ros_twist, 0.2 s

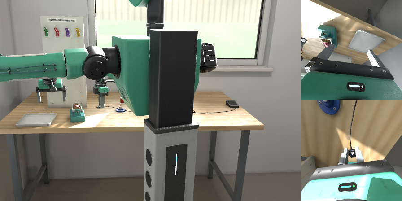R 561 135 849, 1 0 -100, -99 -14 -1, 23. L 470 413 935, 44 -3 -90, 7 100 0, 110. Base. Camera -1050 455 1375, 89 -35 -29, -36 -93 2

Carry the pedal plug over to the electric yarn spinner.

right_twist: {linear: {x: 0.000, y: 0.000, z: 0.000}, angular: {x: 0.00, y: 0.00, z: 0.00}}
right_gripper: {position: 0.000}
left_twist: {linear: {x: 0.000, y: 0.000, z: 0.000}, angular: {x: 0.00, y: 0.00, z: 0.00}}
left_gripper: {position: 0.110}
cmd_vel: {linear: {x: 0.025, y: 0.059}, angular: {z: 0.08}}
